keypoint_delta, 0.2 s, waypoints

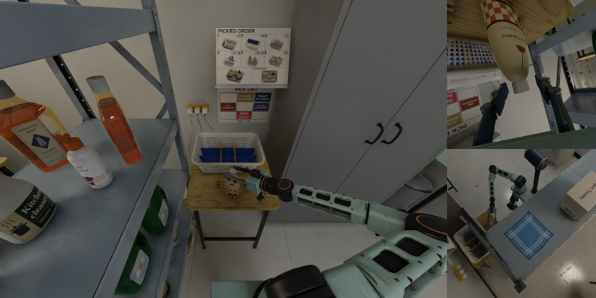R 46 618 548, -70 34 63, -67 0 -74, 65. Base. Head 0 40. Camera 1537, 0 65 76, 100 0 0

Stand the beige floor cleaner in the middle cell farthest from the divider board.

R485500488538497516518498536
